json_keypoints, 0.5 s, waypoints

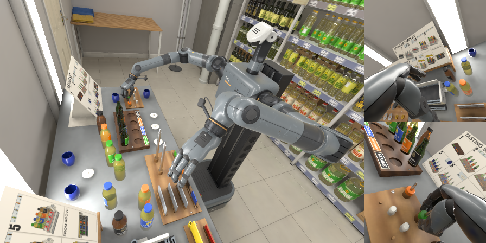R 607 -506 40, 1 -1 -100, 87 50 0, 17, tips 17 29 123, 25 63 125, 6 63 124, -13 40 64. L 559 377 372, 0 0 -100, -91 -42 0, 96, tips 17 13 122, 29 -106 123, 6 -107 125, -18 -107 121. Base. Camera 763 644 815, -38 -67 -64, -92 36 17
{"right": {"points": [606.0, -505.2, 159.7, 590.7, -515.2, 39.7, 622.8, -496.6, 39.8], "thumb": [16.6, 28.9, 123.1], "index": [24.9, 62.5, 124.7], "middle": [5.6, 62.7, 124.3], "ring": [-13.1, 40.1, 64.1]}, "left": {"points": [558.5, 377.0, 492.3, 505.9, 352.7, 372.3, 611.3, 401.3, 372.4], "thumb": [16.9, 12.7, 122.0], "index": [29.1, -106.0, 123.5], "middle": [5.6, -106.9, 124.6], "ring": [-18.0, -107.0, 121.0]}, "base": [0.0, 0.0, 0.000]}

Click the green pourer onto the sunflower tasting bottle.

{"right": {"points": [606.3, -505.7, 184.7, 597.0, -511.5, 64.7, 616.5, -500.3, 64.8], "thumb": [18.6, 43.8, 119.3], "index": [23.9, 54.6, 122.7], "middle": [5.6, 55.6, 122.4], "ring": [-13.2, 40.1, 59.4]}, "left": {"points": [557.7, 376.7, 492.2, 505.0, 352.9, 372.2, 610.3, 401.4, 372.3]}, "base": [0.1, 0.0, 0.000]}
